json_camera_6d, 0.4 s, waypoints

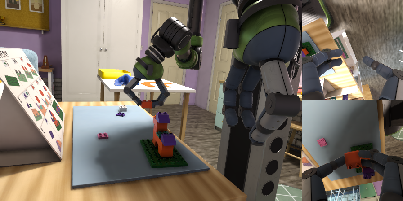R -17 18 663, -8 97 21, 99 5 13, 26, tips 0 -22 128, 12 21 130, -12 23 130. L 118 42 262, -8 98 20, -10 19 -98, 43, tips 0 31 129, 12 -30 131, -12 -30 130. Base. Camera 278, 7 -98 -21
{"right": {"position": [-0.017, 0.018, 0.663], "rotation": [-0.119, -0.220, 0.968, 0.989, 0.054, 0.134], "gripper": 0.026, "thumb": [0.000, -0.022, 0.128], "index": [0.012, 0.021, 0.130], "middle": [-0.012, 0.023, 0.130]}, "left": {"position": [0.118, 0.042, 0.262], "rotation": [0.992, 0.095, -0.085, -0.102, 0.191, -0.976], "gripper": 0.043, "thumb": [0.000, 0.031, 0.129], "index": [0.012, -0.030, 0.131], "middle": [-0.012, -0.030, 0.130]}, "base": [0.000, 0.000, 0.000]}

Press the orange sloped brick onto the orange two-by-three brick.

{"right": {"position": [0.026, 0.017, 0.630], "rotation": [-0.115, -0.218, 0.969, 0.991, 0.047, 0.128], "gripper": 0.011, "thumb": [0.000, -0.011, 0.124], "index": [0.012, 0.011, 0.125], "middle": [-0.012, 0.014, 0.127]}, "left": {"position": [0.118, 0.042, 0.262], "rotation": [0.992, 0.095, -0.085, -0.102, 0.191, -0.976], "gripper": 0.043, "thumb": [0.000, 0.031, 0.129], "index": [0.012, -0.030, 0.131], "middle": [-0.012, -0.030, 0.130]}, "base": [0.001, 0.000, 0.000]}
